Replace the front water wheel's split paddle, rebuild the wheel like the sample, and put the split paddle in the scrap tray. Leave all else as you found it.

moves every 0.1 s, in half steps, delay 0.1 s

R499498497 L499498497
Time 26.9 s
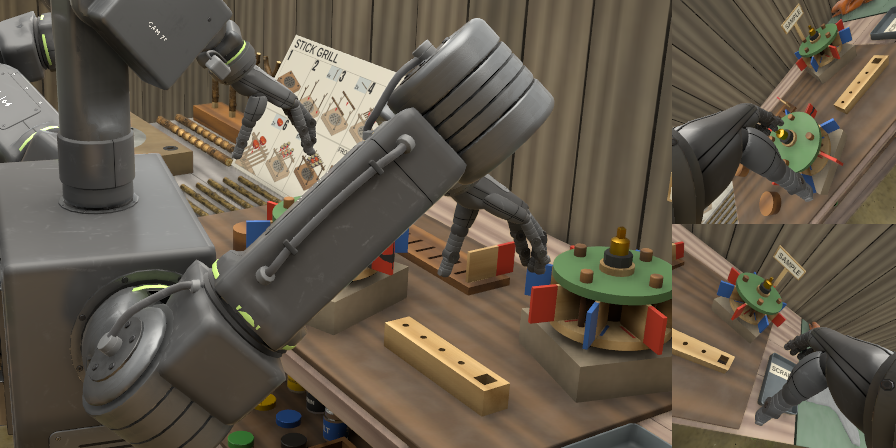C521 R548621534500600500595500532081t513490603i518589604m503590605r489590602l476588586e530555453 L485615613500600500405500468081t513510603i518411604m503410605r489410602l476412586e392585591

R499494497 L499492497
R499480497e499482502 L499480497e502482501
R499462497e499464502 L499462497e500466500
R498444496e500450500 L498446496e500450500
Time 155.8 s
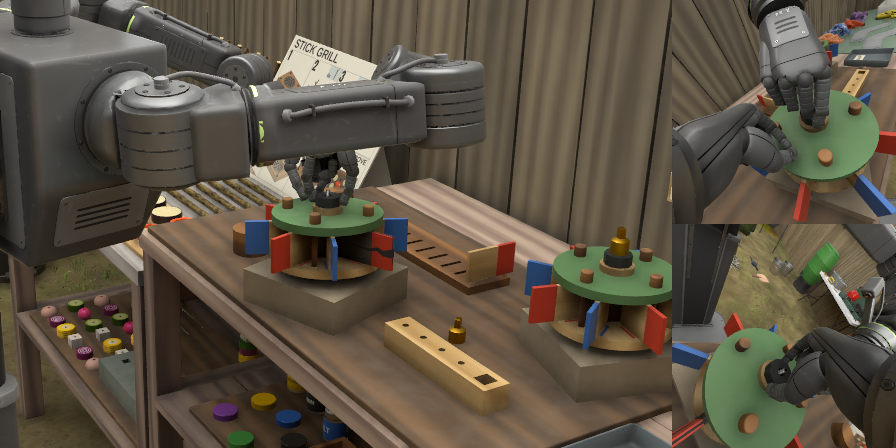C521 R504636630500600500402500522020t514517604i512562606m506537553r492536547l482535542e535582555 L497641643502591458400501498000t516468603i514454603m506463560r492466554l482467548e404581683

R499500497500616500500t500494500i500506500m500500502r500500501l500500501e512448431
R499500497500626500500t499495500m500500505r500499505l500499503
R498498499502616501500i500503500r500499504l501498505
R498498499502604501500m499500505l500499503
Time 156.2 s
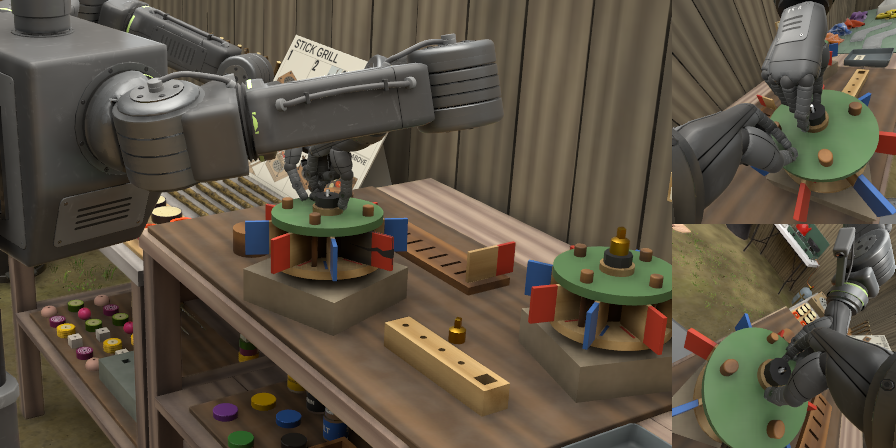C521 R505637629501600499436502577028t513512604i512567606m506537556r492535549l481534544e537574545 L497641643502591458400501498000t516468603i514454603m506463560r492466554l482467548e404581683

R497498498501594503500i501500500m499500505r500498503l501498503e477420503
R498500496501596503500m500499504l501499502e489470507
R498500499502600501500r500499503l501499502
R501498503503610499500
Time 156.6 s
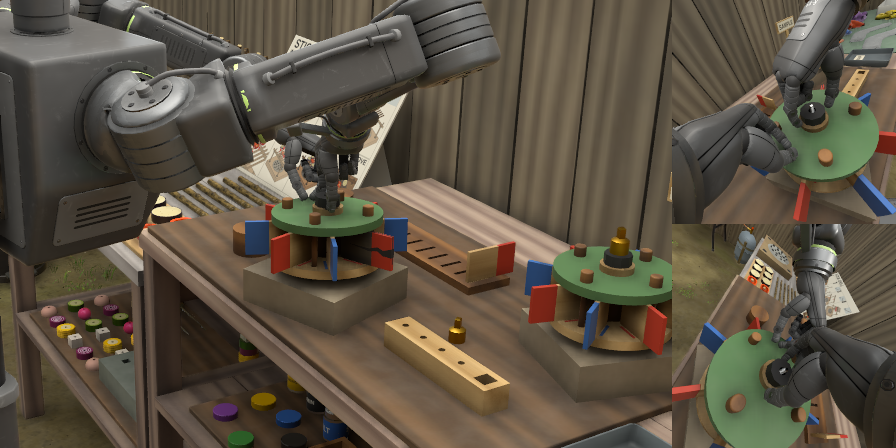C521 R504637629500600498489502599028t513512604i513567606m505537562r492533553l482532548e534561544 L497641643502591458400501498000t516468603i514454603m506463560r492466554l482467548e405581683

R501498505503620499500l500500501
R501498505503628499500r500501501e476498581
R501498503501632498500e451462606
R502498501502606497500l500501501e442446596
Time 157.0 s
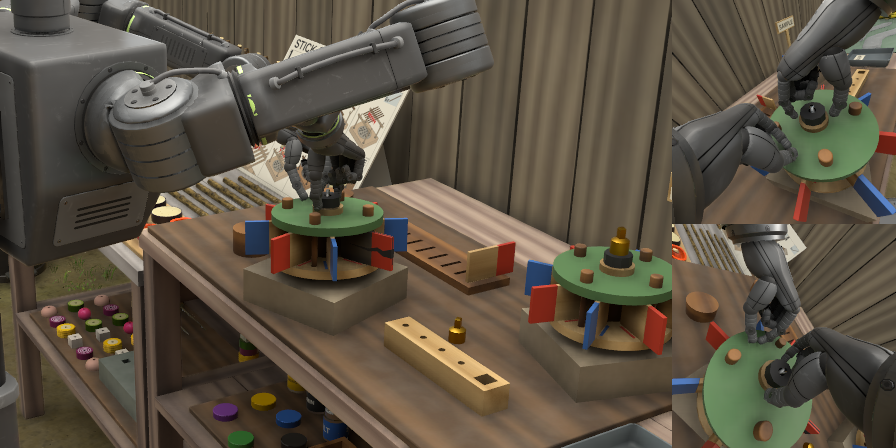C521 R504637629499600499556501583028t513511604i513567606m506536562r492533555l482532549e533564551 L497641643502591458400501498000t516468603i514454603m506463560r492466554l482467548e405581683

R500498500500564496500
hold
Rr500500501
hold
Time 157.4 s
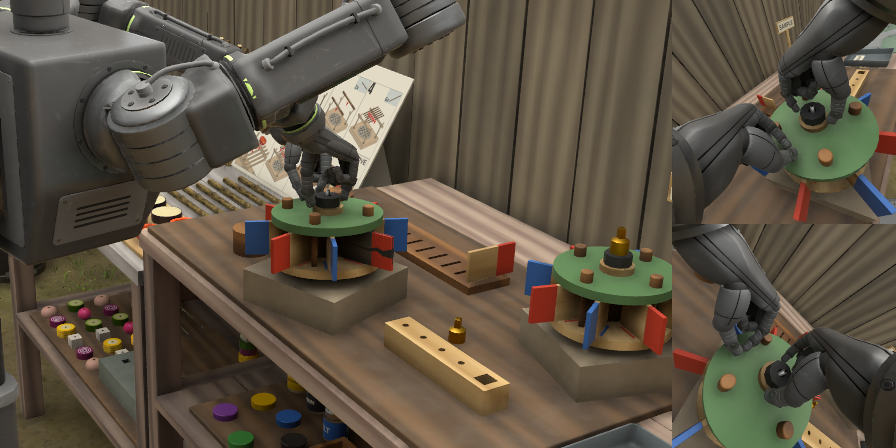C521 R504636629500600500583500556028t513511604i513567606m506536562r492534555l482533550e526557563 L497641643502591458400501498000t516468603i514454603m506463560r492466554l482467548e405581683

Rt500501500i500499500
Rt500505500i500495500e497494501
Re492486502
Rt500505500i500494500
Rt500504500i500494500
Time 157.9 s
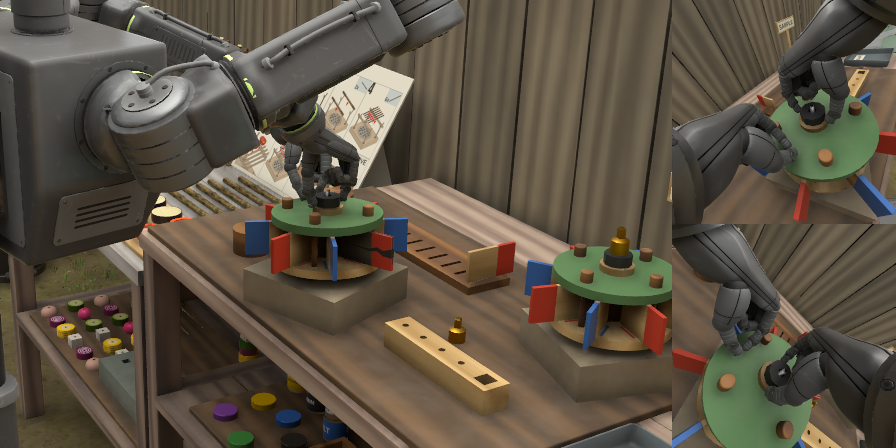C521 R504637629500600500583500556023t513515604i513564606m506536562r492534556l482533550e525556563 L497641643502591458400501498000t516468603i514454603m506463560r492466554l482467548e405581683

Rt500504500i500493500
Rt500501500i500497499
Rt500510498i501489497m500500499r500500498l500500499
Rt501519495i502481494m500500497l500500498
R501500498t501523493i503477492r500500497
Rm500500497l501500498
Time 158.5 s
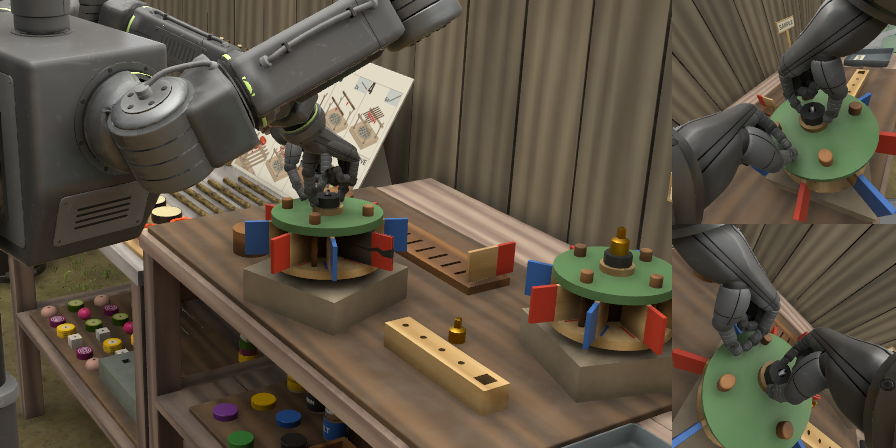C521 R504637629500600500583500556018t513518604i512559605m506536561r492534554l482533549e525555564 L497641643502591458400501498000t516468603i514454603m506463560r492466554l482467548e405581683

Rt501523493i504477492m500500497r500500498l501500498
Rr500500498
Rm500500497r500500498l500500498
hold
R501500498500474500500m500500497r499500498l500500498
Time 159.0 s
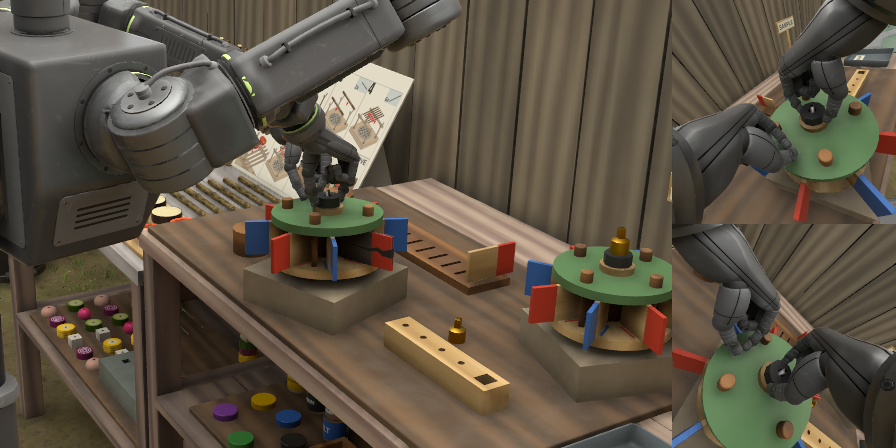C521 R504637629500600500583500556017t514518604i512559605m506536556r492534551l483533547e525555564 L497641643502591458400501498000t516468603i514454603m506463560r492466554l482467548e405581683

R501500498499430502500e527502444
R501500498499392502500m500501498r500500498l500500498e535502419
R501500498501374503500
R501500498502376501500e535524419
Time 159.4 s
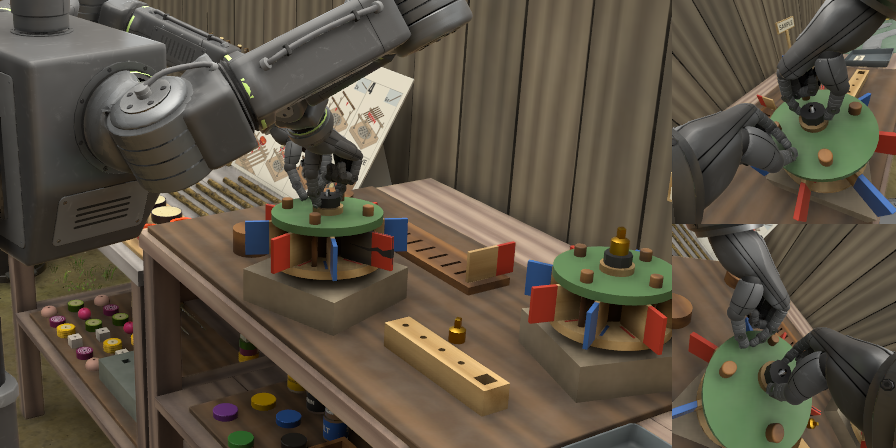C521 R504637629500600499561501579017t514518604i512559605m506537553r492533549l482533545e528555557 L497641643502591458400501498000t516468603i514454603m506463560r492466554l482467548e405581683

R501500498502388501500t500522493r500501499l500501499
R501500498502398501500e508502470
R503500499502408501500e512520479
R503500502503412502500e528568479
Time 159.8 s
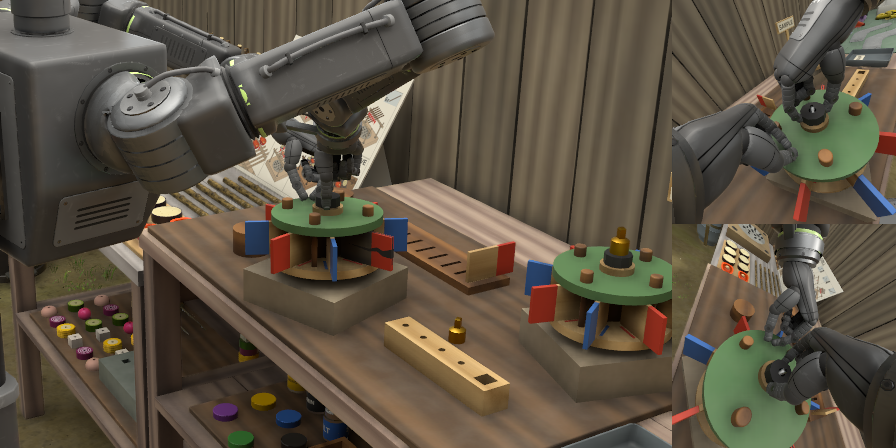C521 R504637629500600498496502600017t514519604i512560605m506537553r492534548l482534543e532557546 L497641643502591458400501498000t516468603i514454603m506463560r492466554l482467548e404581683

R503500502503414502500t499521494i504476492r499501499l500501500
R503500499502402501500
R501500498502388501500
R500500500501374503500e501584554
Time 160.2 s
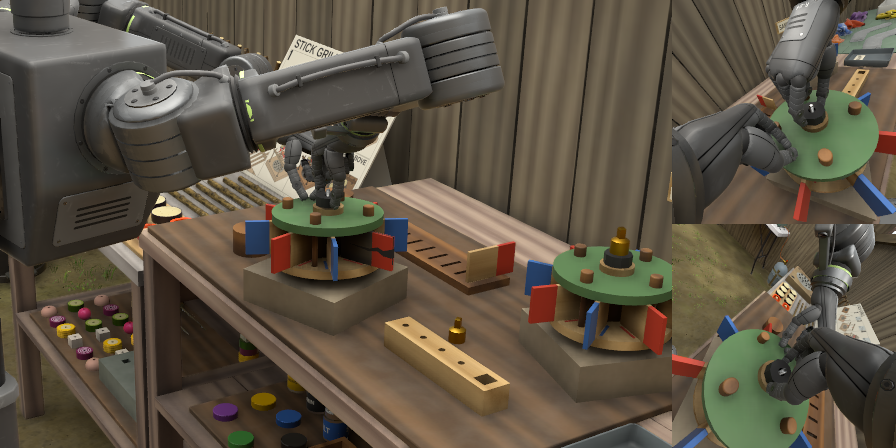C521 R504637629501600499440501580017t514519604i512560605m506537553r491535547l482535543e537574545 L497641643502591458400501498000t516468603i514454603m506463560r492466554l482467548e405581683

R500500500500370504500
R500498500500398504500
R500500500501440503500
hold
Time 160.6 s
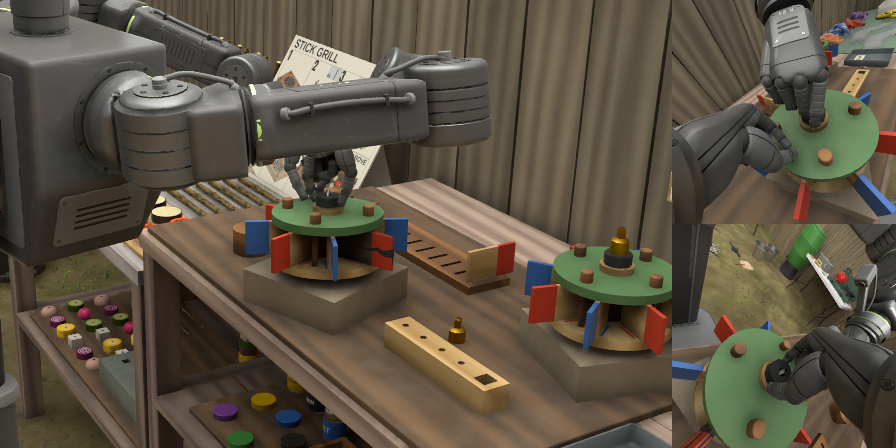C521 R504637629500600500404501529017t514519604i512560605m506537553r491535547l482535543e536581553 L497641643502591458400501498000t516468603i514454603m506463560r492466554l482467548e405581683

Rt498521494r500501500
hold
Rt498519494i504478493
R502498501t500509498i502490498
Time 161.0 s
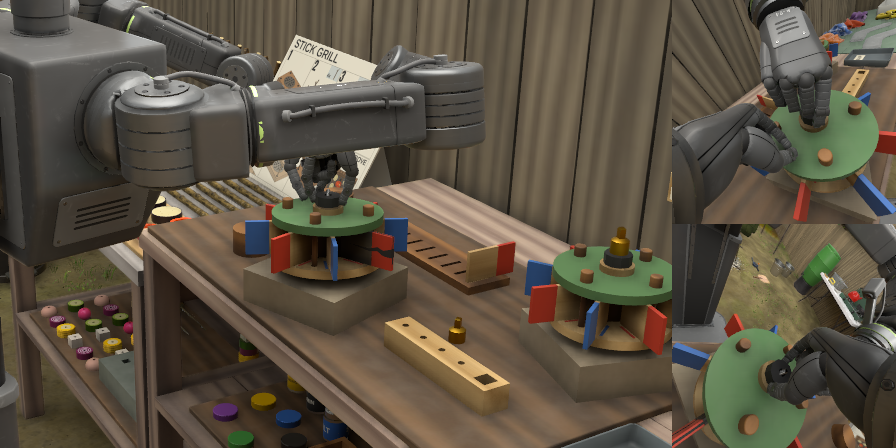C521 R504637629500600500402500519017t513519604i512560605m506537553r491536547l482535543e535582555 L497641643502591458400501498000t516468603i514454603m506463560r492466554l482467548e405581683

Rt501500500i499500500r500499500
Rt501499500i499501500
R501498498t500498500i499501500
R501498498500532500500t500498500i500501500e507488476
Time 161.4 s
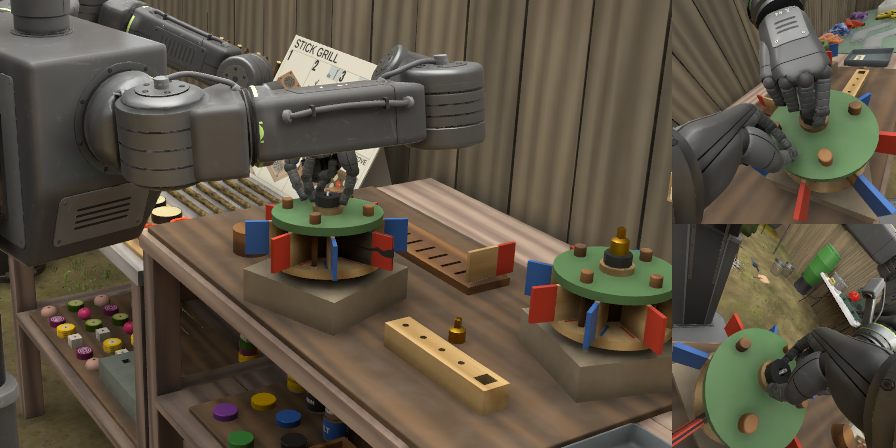C521 R504636629500600500402500519019t513518604i512562605m506537553r491535547l482535543e535582555 L497641643502591458400501498000t516468603i514454603m506463560r492466554l482467548e405581683

R501500498500574500500t500496500i500503500
R501500498500610500500t500494500i501506500m500499504r500499503l500499503e514454432
R499500497500626500500t500496500m500500505
R498498499502622501500i501502500m500500505r500499506l500499503
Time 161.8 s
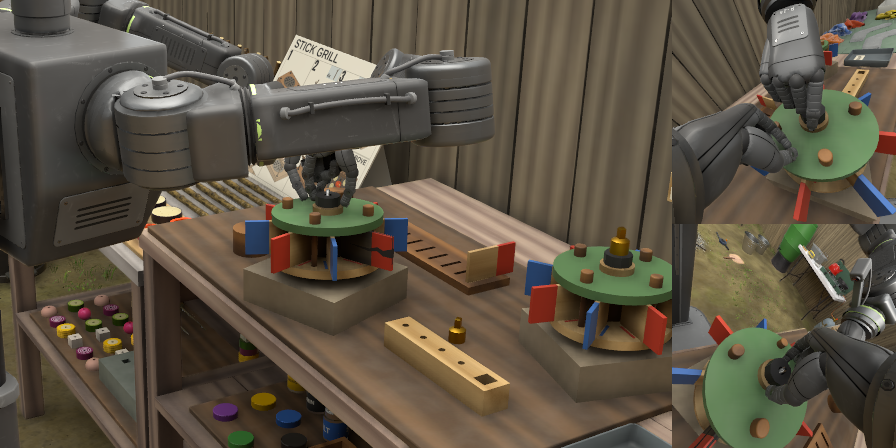C521 R505637629501600499414501551025t513514604i512565606m506537554r491535548l482535544e537579549 L497641643502591458400501498000t516468603i514454603m506463560r492466554l482467548e404581683

R497498501502610501500m500500505
R497498498502598501500i500499500m500500505l501498503e477414500
R497500498501596503500r500500502e487462506
R497500498502600501500
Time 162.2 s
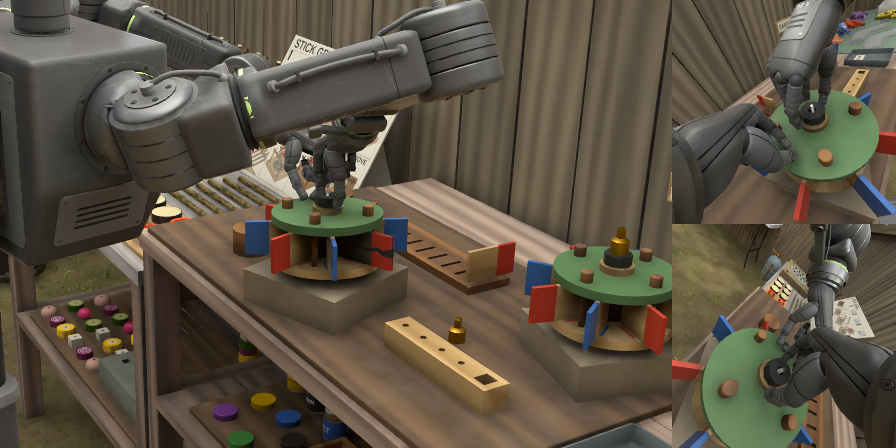C521 R505637629501600499465501594028t513512604i513567606m506537560r492534554l482533547e535563544 L497641643502591458400501498000t516468603i514454603m506463560r492466554l482467548e405581683

R501498503502610501500r500500501l500500501
R502496504503620499500t499500500
R501498505503626499500e479502576
R499498502501630498500l500500501e456470601
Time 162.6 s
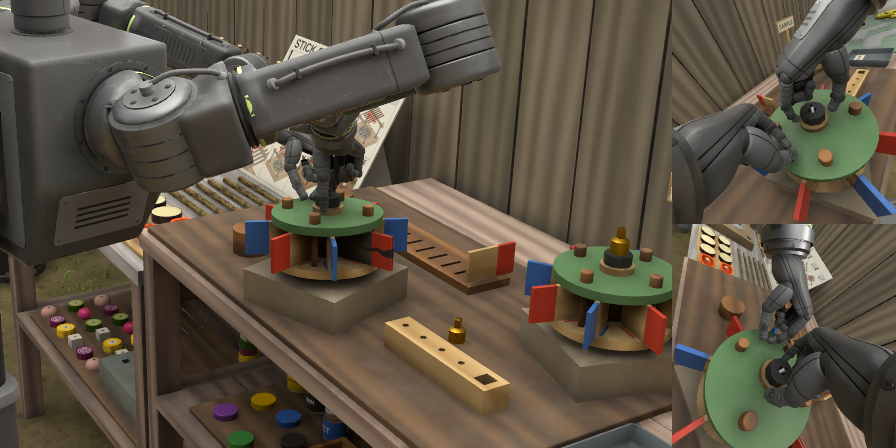C521 R504637629499600498527502596028t513512604i513567606m506537562r492533555l482532549e534564547 L497641643502591458400501498000t516468603i514454603m506463560r492466554l482467548e405581683

R499500502502612497500e441448602
R500498500500572496500
hold
R503500499498510499500
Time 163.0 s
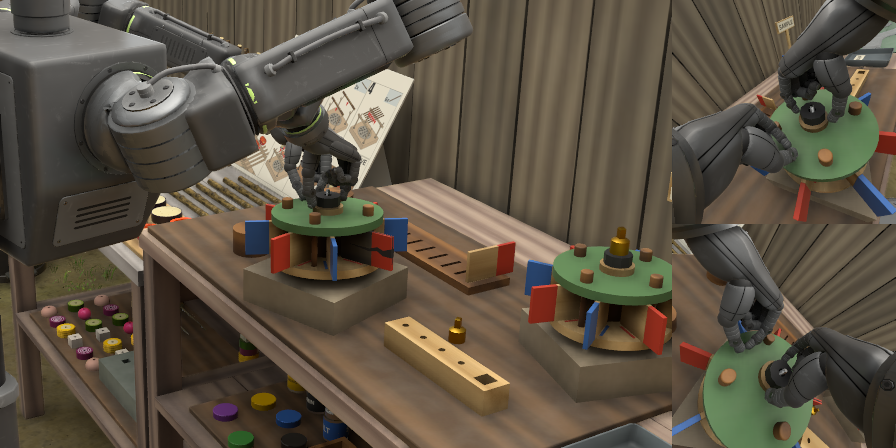C521 R504637630500600501580500560028t512512604i513567606m506537562r492533555l482532550e527558562 L497641643502591458400501498000t516468603i514454603m506463560r492466554l482467548e405581683

hold
R501500498
Rt500505500i500495500
Re494490503
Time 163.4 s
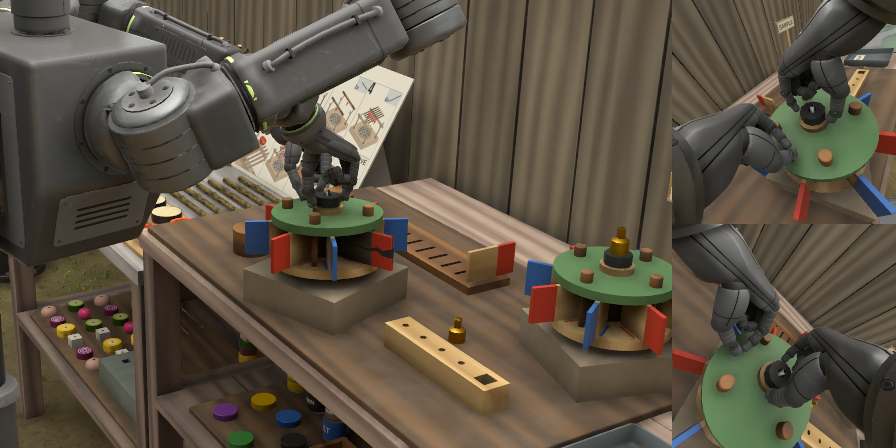C521 R504636630500600500583500556028t512512604i513567606m506537562r492533555l482532550e526557563 L497641643502591458400501498000t516468603i514454603m506463560r492466554l482467548e405581683

R500500500t500505500i500495500
Rt500504500i500494500
Rt500499500i500494500
Ri500496500
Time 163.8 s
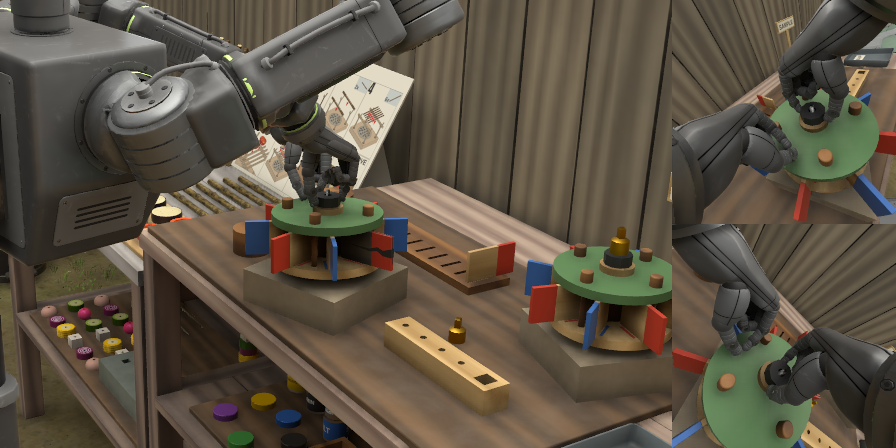C521 R504636629500600500583500556020t512516604i513561606m506537562r492533555l482532550e525556563 L497641643502591458400501498000t516468603i514454603m506463560r492466554l482467548e405581683

Rt501508499i501492498m500500499l501501499
Rt501517497i502484495m500500497r500500498l501501498
Rt502523494i503478492
Rm500500497r500500497l500500498
Rt502523493i504478492m500500497l500500498
Rr500500498
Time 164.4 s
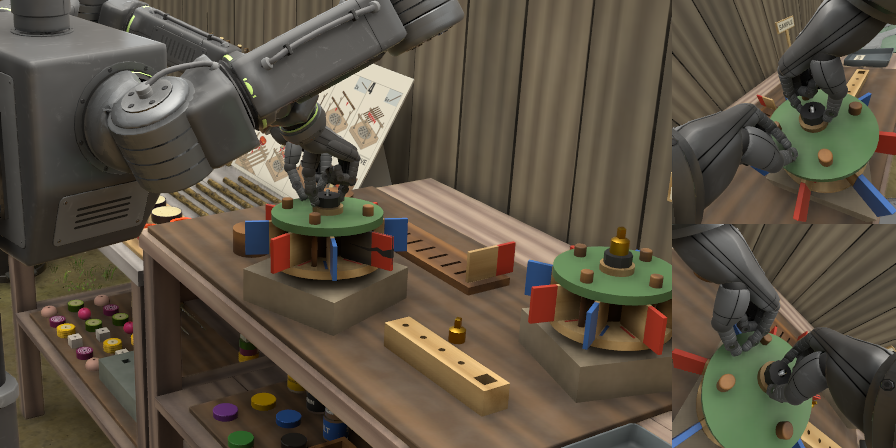C521 R504636630500600500583500556018t513518604i512558605m506537559r492533553l482533548e525556563 L497641643502591458400501498000t516468603i514454603m506463560r492466554l482467548e405581683

Rm500500497r500500498l501500498
hold
R500500500500480500500m500500498r500500498l500500498e506496485
R500500500500440500500m500500498r500500498
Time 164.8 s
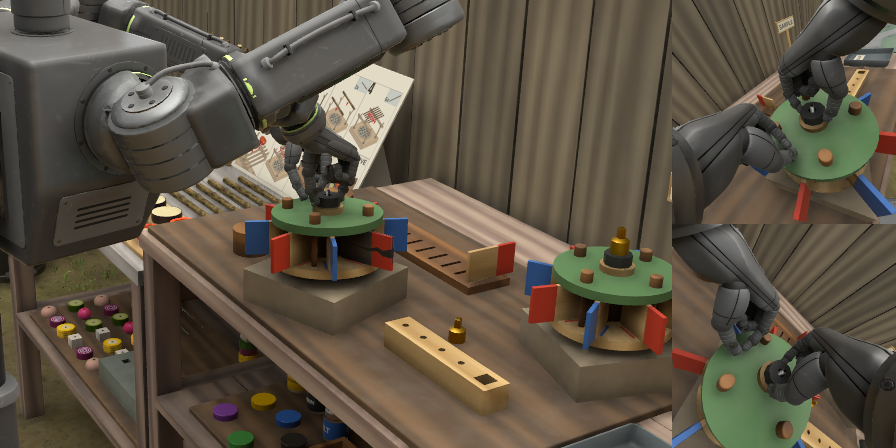C521 R504636629500600500583500556017t513518604i513558605m506537556r492533551l483533546e525556563 L497641643502591458400501498000t516468603i514454603m506463560r492466554l482467548e405581683

R500500500500400500500e531500426
R499500497501376503500
R499500497501376503500t502522494m500501498r500501499l500501499e533516418
R501500498502386501500e524516438
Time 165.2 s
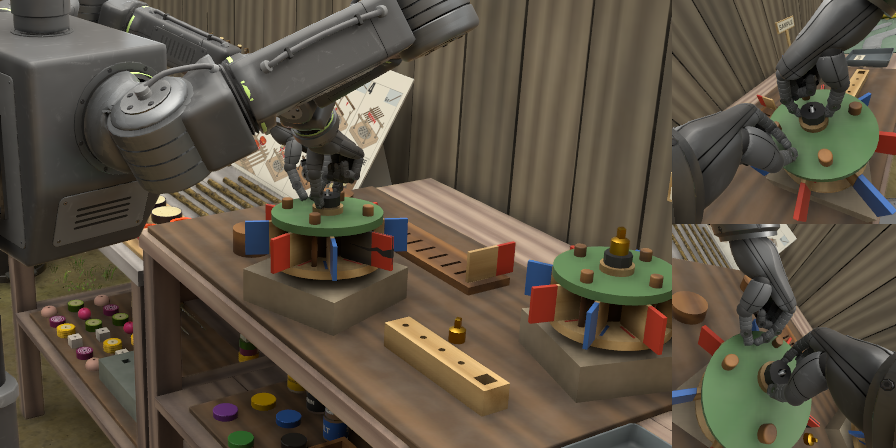C521 R504637629500600499548501588017t512518604i513558605m506537554r492533549l482533544e529556554 L497641643502591458400501498000t516468603i514454603m506463560r492466554l482467548e404581683

R501500498502396501500e510504467
R500500500502406501500e512520479
R502500501502410501500r500501499l500501499e526564478
R502500501502412501500
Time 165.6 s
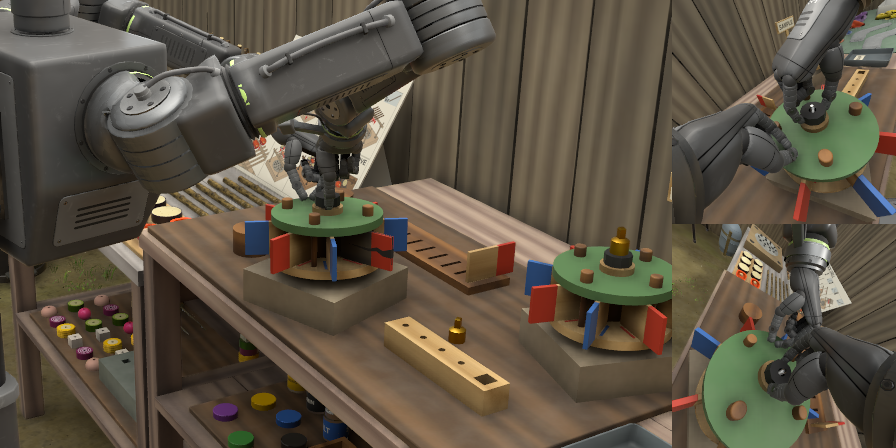C521 R504636629501600499485501599018t513519604i513559605m506538552r492534548l482534544e532558545 L497641643502591458400501498000t516468603i514454603m506463560r492466554l482467548e405581683

R503500499501402503500
R501500498501388503500
R501500498501376503500r499501499
R499500497501370503500e488560576
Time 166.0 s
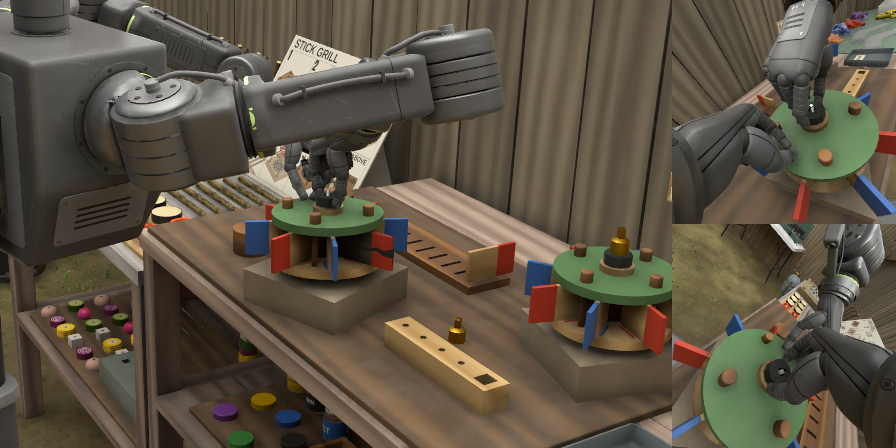C521 R504636630501600499434501575017t514519604i514559605m506538552r492535547l482535543e537574544 L497641643502591458400501498000t516468603i514454603m506463560r492466554l482467548e405581683

R498500499500396504500
R498500499500436504500
R499500497499474502500
R501500498
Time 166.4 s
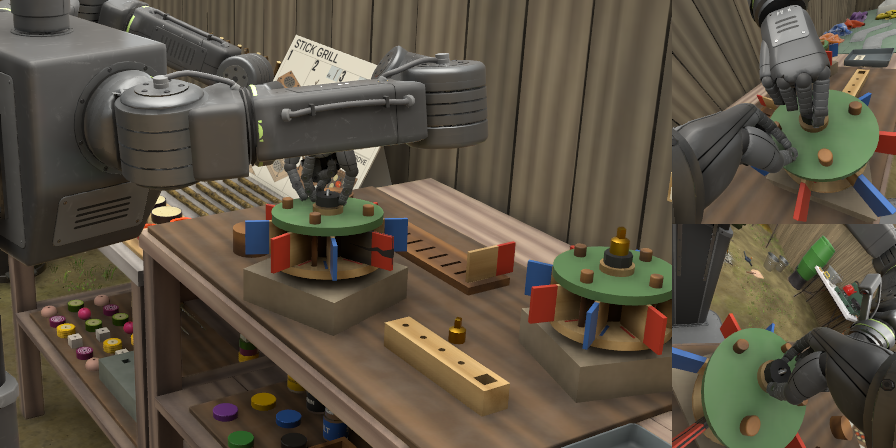C521 R504636630500600500402499522017t514519604i513560605m506538552r491536547l481535543e535582555 L497641643502591458400501498000t516468603i514454603m506463560r492466554l482467548e405581683

hold
Rt500519495i502477493
Rt500509498i501489498
R501498498t501500500i501500500
Rt500499500i501501500
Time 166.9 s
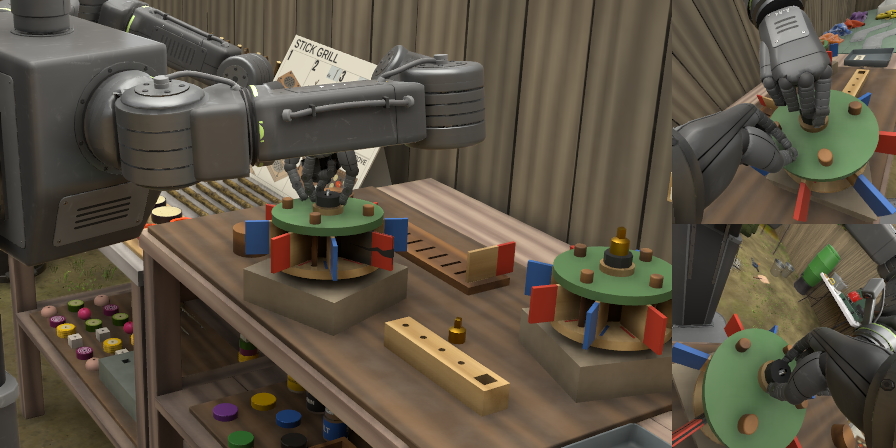C521 R504636629500600500402500519018t513519604i512560605m506538552r491536547l481535543e535582555 L497641643502591458400501498000t516468603i514454603m506463560r492466554l482467548e405581683

R500498500t500498500i500501500
R500498500500528500500t500498500i500501500e505484484
R500500500500570500500t500497500i500502500
R501500498498610499500t500495500i500505500m500499504r500498502l500500501
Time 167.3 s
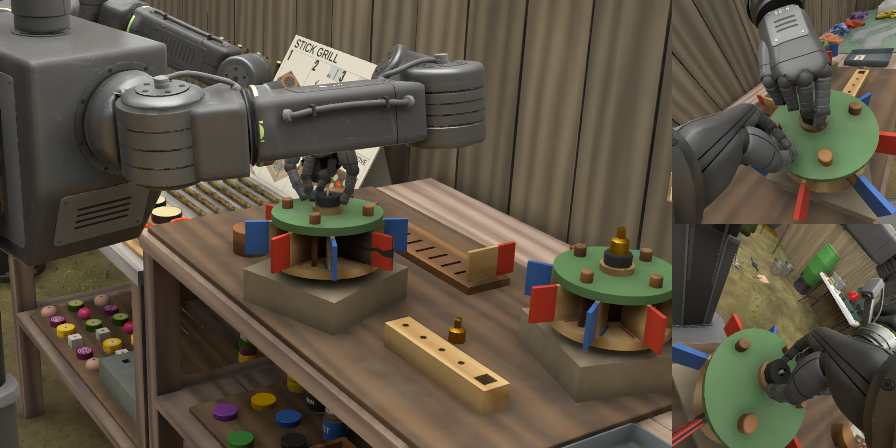C521 R504636630500600500402500522021t513517604i513562606m506538552r491536547l481535543e535582555 L497641643502591458400501498000t516468603i514454603m506463560r492466554l482467548e405581683

R499500497500628500500m500498506r500498505l501498504e507432432
R498498499502624501500i500502500m500499507r500499504l500499503
R498498499503608502500m499500506r500500506l501498505
R498498499502594501500e469400505
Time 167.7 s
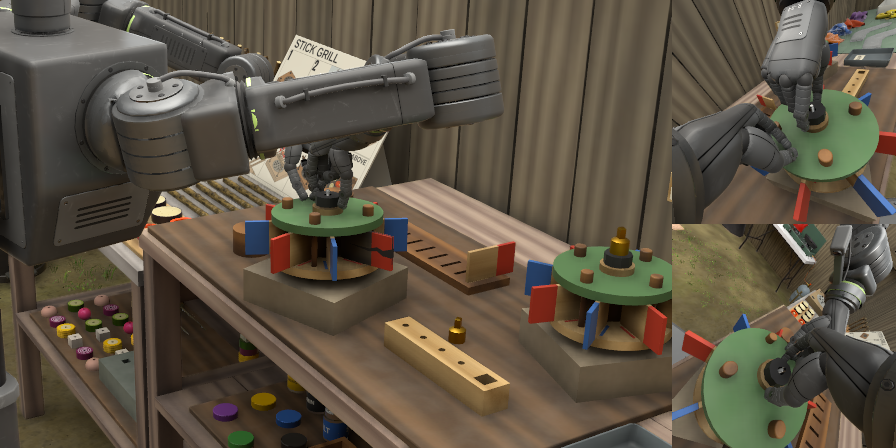C521 R504636630501600499439502579027t513512604i513567606m506536558r491534550l482534546e536571544 L497641643502591458400501498000t516468603i514454603m506463560r492466554l482467548e404581683

R498500496499590502500m500500503l501499503e480442507
R497500498499596502500r500500502e495492509
R499500502502606501500m500500501l500500501
R502498504504618498500
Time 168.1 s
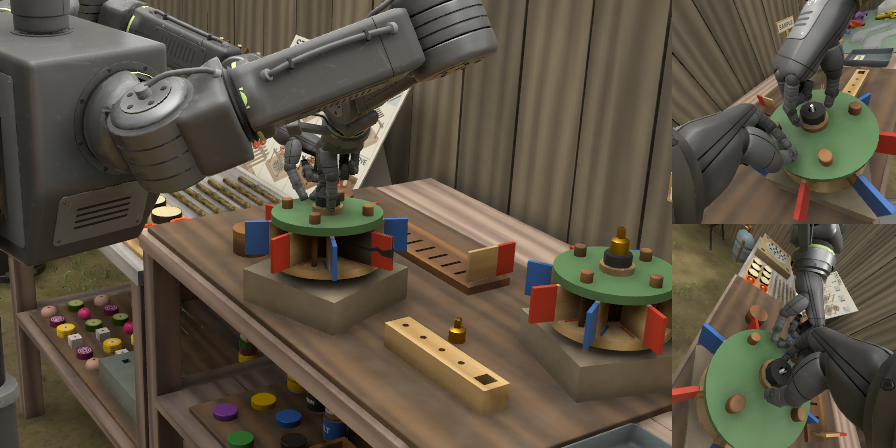C521 R504637629500600498490502599027t513512604i513567606m505537562r491534555l482533549e533560545 L497641643502591458400501498000t516468603i514454603m506463560r492466554l482467548e405581683

R502498504504626498500e483506569
R501498503503632499500e461480595
R499498502501628498500e439452610
R499498502499592497500e444454585
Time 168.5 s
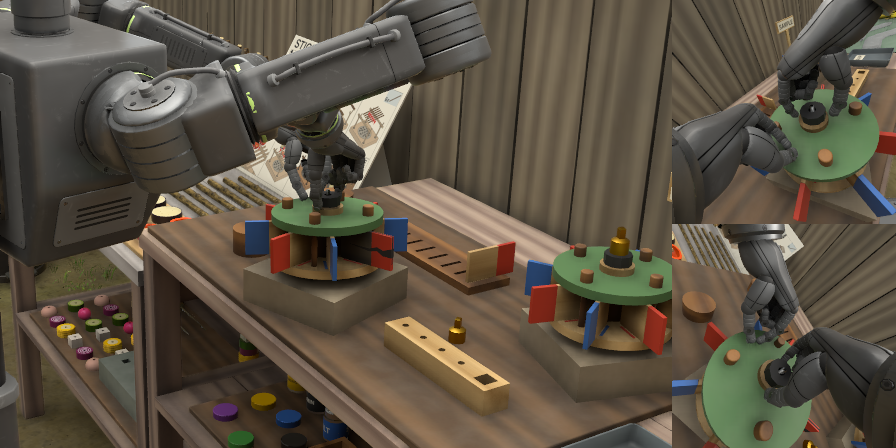C521 R504637629499600500558501581027t513512604i513567606m505537563r491534555l482533550e531561554 L497641643502591458400501498000t516468603i514454603m506463560r492466554l482467548e404581683

hold
hold
R502500497500504500500
R501500498
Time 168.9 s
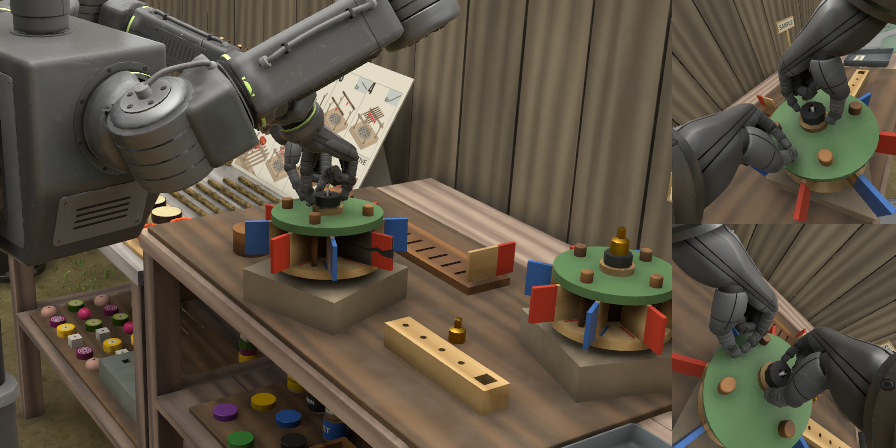C521 R504636630500600500585500552027t513512604i513567606m505537563r491534555l482533550e524555564 L497641643502591458400501498000t516468603i514454603m506463560r492466554l482467548e405581683

hold
Rt500503500i500497500
Rt500505500i500495500e494492503
Ri500495500
Rt499504500i499494500
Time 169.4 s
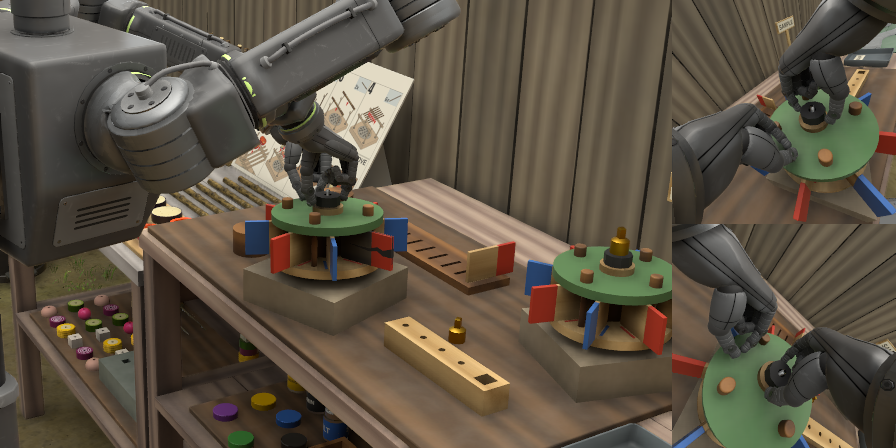C521 R504636629500600500586500551024t513514604i513564606m505537563r491534555l482533550e524555565 L497641643502591458400501498000t516468603i514454603m506463560r492466554l482467548e405581683

Rt499504500i499494500e496492502
Ri500494500
Rt500504499i501494498
Rt501513497i502486496m500500498r500500498l500500498
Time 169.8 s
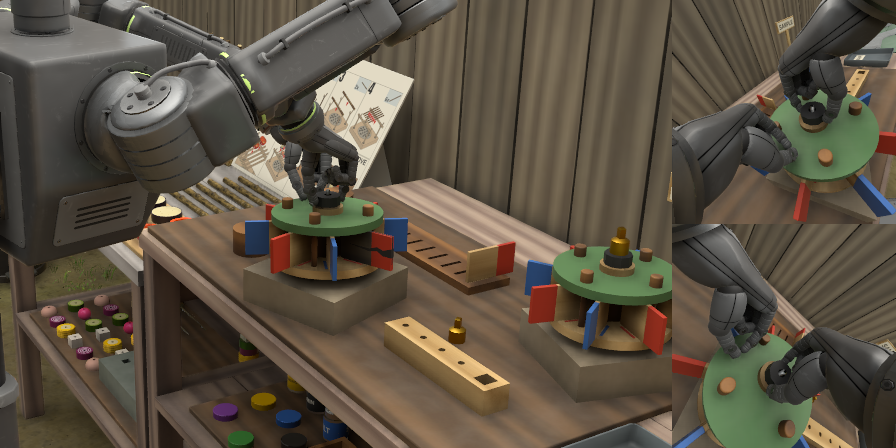C521 R504636630500600500586500551019t513517605i512560606m505537562r491534555l482533550e523554565 L497641643502591458400501498000t516468603i514454603m506463560r492466554l482467548e405581683

Rt502521494i503479493m500500497l501500498
Rt501522494i503478493r500500497
Rt501522494i503478493m500500497l501501498
Rm500500497r500500498
Rr500500498l500500498
Rm500500497r500500498l500500498
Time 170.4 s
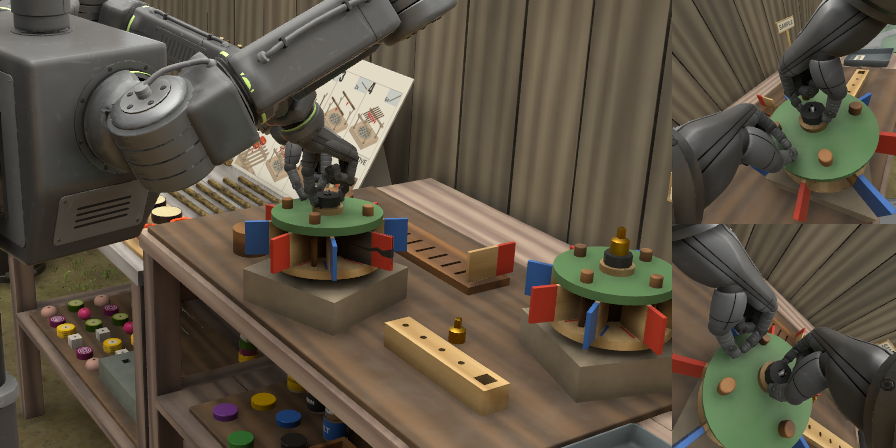C521 R504636630500600500586500551017t513518604i512558605m505537558r491534552l482533547e523554565 L497641643502591458400501498000t516468603i514454603m506463560r492466554l482467548e405581683

R501500498500492500500
R501500498500454500500m500500498r500500498l500501498
R501500498500410500500m500500498r500501498e533502431
R501500498500378500500
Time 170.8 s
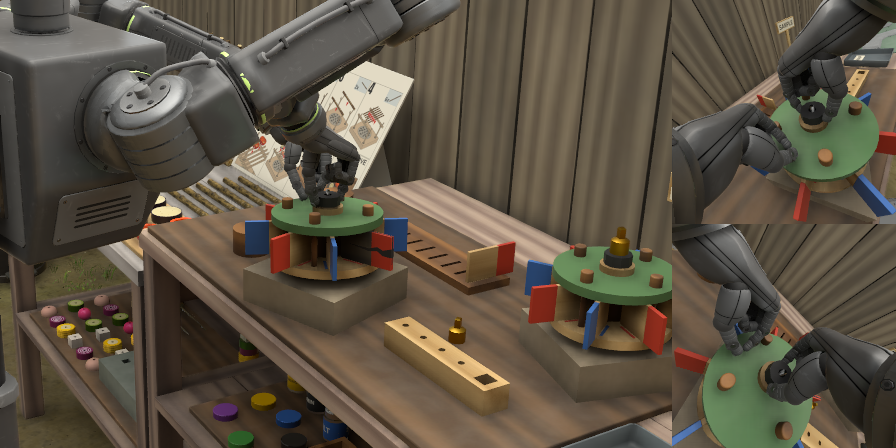C521 R504636630500600500578500563017t513518604i512558605m505537555r492534550l482534544e524554563 L497641643502591458400501498000t516468603i514454603m506463560r492466554l482467548e405581683

R499500497500366500500e550534402
R501500498502374501500m500501499r500501499l500501499e546548416
R502500497502386501500
R504500498502398501500e513518469
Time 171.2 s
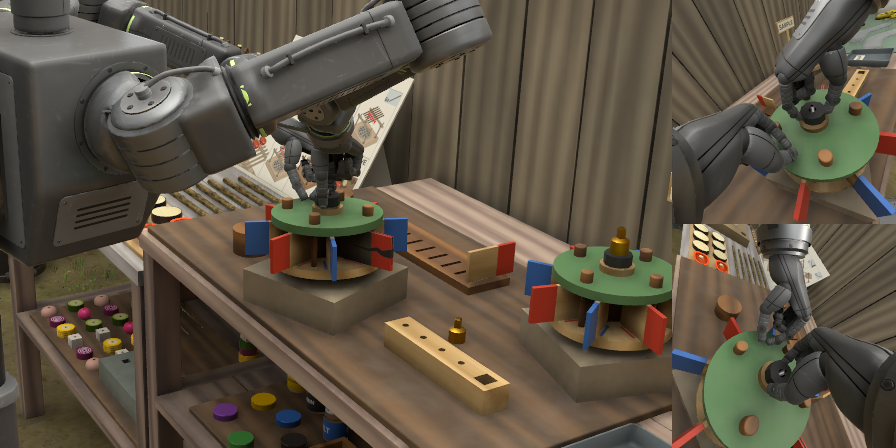C521 R504636629500600498514501599017t513519604i512559605m505537553r492535548l482535543e531558548 L497641643502591458400501498000t516468603i514454603m506463560r492466554l482467548e405581683

R502500501502404501500t500521494i504477492r500501499
R503500502503406502500
R503500502501402503500
R503500499501388503500
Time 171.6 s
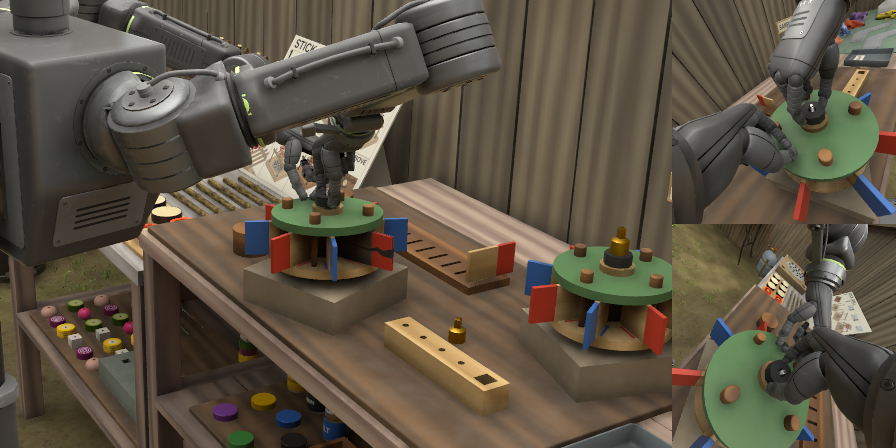C521 R504636629501600499457501590017t514519604i512559605m505538553r492536547l482535543e534563544 L497641643502591458400501498000t516468603i514454603m506463560r492466554l482467548e405581683

R501500498501374503500e507594543
R500500500502364504500
R500500500501374505500e481548586
R500500500500416504500t498520494i504476492
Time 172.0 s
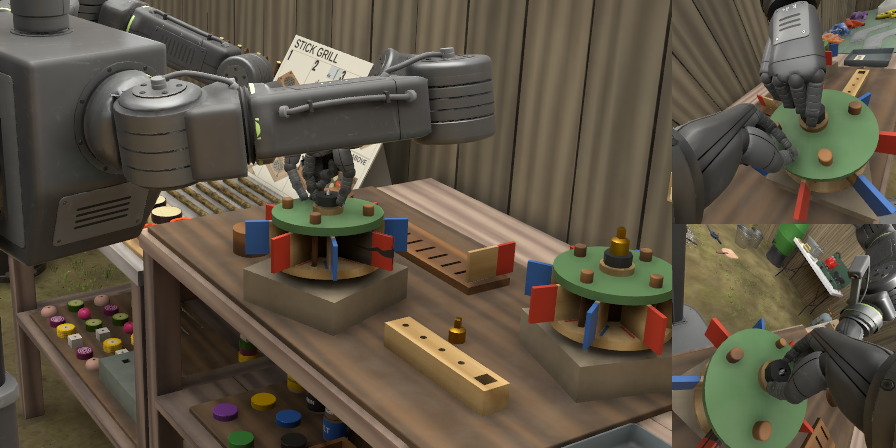C521 R504636629501600500408501538017t515520604i512559605m505538553r492536547l482535543e537579549 L497641643502591458400501498000t516468603i514454603m506463560r492466554l482467548e405581683

R500500500499458502500
hold
hold
hold
